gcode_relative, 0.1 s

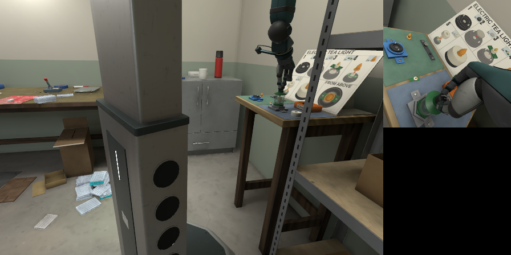R 568 3 907, 0 0 -100, 100 -2 0, 7, tips 13 30 124, 17 59 126, 7 45 69. Base. Camera -270 -431 1034, 58 73 -36, 79 -61 2

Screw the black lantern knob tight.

G91 G1 X0.0 Y0.0 Z0.0 A0.0 B0.0 C0.0 S6.3
M100 (thumb) -0.9 -6.1 1.5
M100 (index) -0.8 5.9 1.4
